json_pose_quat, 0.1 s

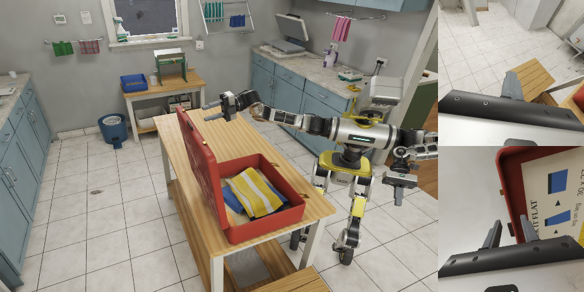R 503 -655 1332, 66 -74 -13, -8 9 -99, 40. L 440 130 1037, 82 1 -58, 1 -100 0, 0. Base. Camera 1387 -281 1818, -78 -28 -56, -34 94 -1
{"right": {"position": [0.503, -0.655, 1.332], "rotation": [0.237, -0.269, 0.700, -0.617], "gripper": 0.040}, "left": {"position": [0.440, 0.130, 1.037], "rotation": [0.003, -0.887, -0.005, -0.461], "gripper": 0.000}, "base": [0.000, 0.000, 0.000]}

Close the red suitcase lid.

{"right": {"position": [0.504, -0.657, 1.332]}}
